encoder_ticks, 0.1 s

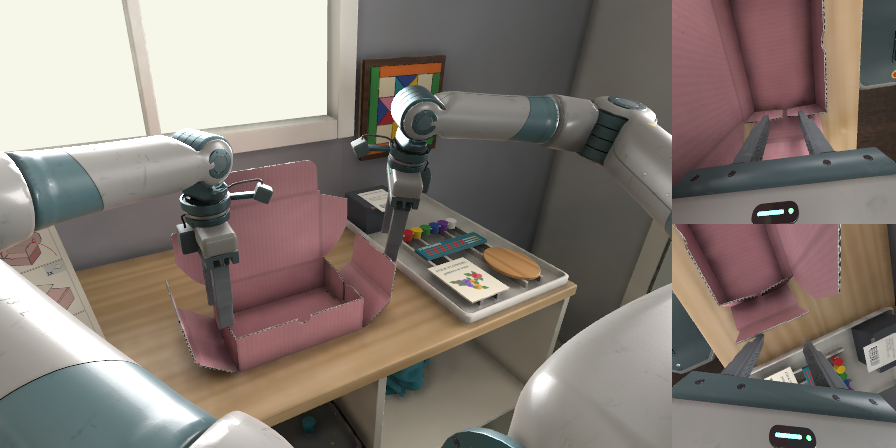R joints 100 35 -89 106 90 -91 12, 617 -153 117, 18 0 -98, 85 -51 15, 74. L joints 106 36 -104 100 101 -83 -28, 615 181 77, 2 -1 -100, -100 0 -2, 53. Torso joints 517. Base. Camera 12 301 534, 78 -43 -46, -48 -88 1
3190,2448,1040,3258,3077,1009,2183,74,3256,2457,866,3188,3202,1106,1727,53,517,0,0,2048

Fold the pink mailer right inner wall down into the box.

3201,2375,1049,3223,3090,996,2221,74,3243,2456,858,3190,3195,1115,1729,55,516,0,0,2048
